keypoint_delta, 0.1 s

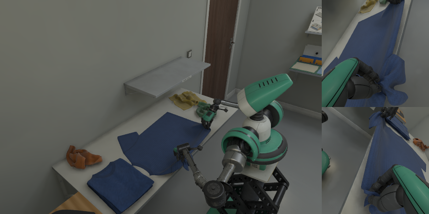R 354 1114 1462, -1 100 -1, -74 -2 -67, 1, tips 14 34 125, 21 51 126, 4 50 127, -13 47 121, -28 49 109. L 119 1082 1082, 1 100 0, 9 0 -100, 0, tips 16 -43 125, 22 -58 126, 5 -56 126, -12 -49 122, -27 -83 110. Base. Camera 1170, -1 53 85, 100 2 0

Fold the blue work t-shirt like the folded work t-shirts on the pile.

R490483509500500494507501500t503521493i499488495m500492496r500500500l500500500 L483485513504500496504501496t506455471i498525488m501515492l500500500 B500500500
